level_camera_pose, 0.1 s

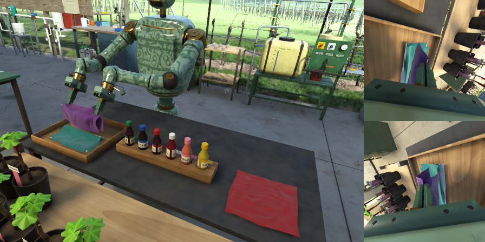R -557 500 1072, -25 80 -55, 33 60 73, 2. L -385 510 984, -26 79 -56, -34 -61 -71, 2. Base. Camera 666, 3 48 88, 100 -5 0
R361625518475580445533560573002 L404628496474579444466439429002 B500500500

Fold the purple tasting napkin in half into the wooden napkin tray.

R359628514472575440531566569000 L402631491472575440467434433000
